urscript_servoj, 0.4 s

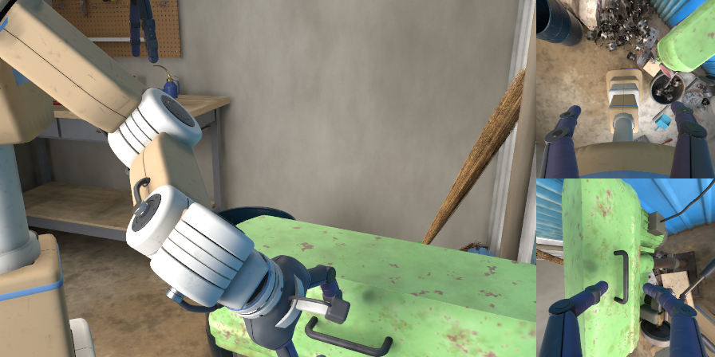R joints 48 0 107 93 -24 -107 73, 370 -515 1010, 68 23 -69, -58 -41 -71, 50, tips 0 -33 146, 0 33 147. L joints 136 -12 -99 89 -69 45 -73, 283 -25 1305, 0 0 -100, 0 -100 0, 126, tips 0 75 146, 0 -74 147. Torso joints 711. Camera 104 -938 1366, 39 86 -32, 91 -42 -2
servoj([0.8307, -0.0034, 1.8663, 1.6277, -0.4208, -1.8591, 1.2662]) # right
rq_move(155) # right
set_thumb([0.000, -0.033, 0.146]) # right
set_index([0.000, 0.033, 0.147]) # right
servoj([2.3760, -0.2182, -1.7313, 1.5563, -1.2007, 0.7833, -1.2791]) # left
rq_move(0) # left
set_thumb([0.000, 0.075, 0.146]) # left
set_index([0.000, -0.074, 0.147]) # left
set_torso([0.711])

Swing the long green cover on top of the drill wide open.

servoj([0.8096, 0.0117, 1.8276, 1.5867, -0.4276, -1.8753, 1.2691]) # right
rq_move(154) # right
set_thumb([0.000, -0.034, 0.146]) # right
